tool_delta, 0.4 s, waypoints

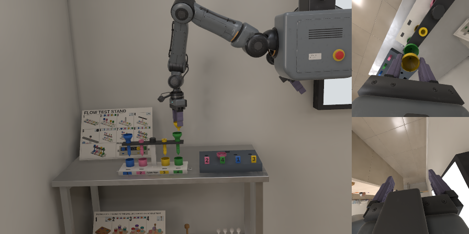R 607 239 1666, 57 81 -10, 16 0 99, 94. L -8 368 1627, 0 100 0, -34 0 94, 44. Camera 606, -1 20 98, 100 5 0

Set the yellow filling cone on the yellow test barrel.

R500500500500500500500 L565527525500500489494
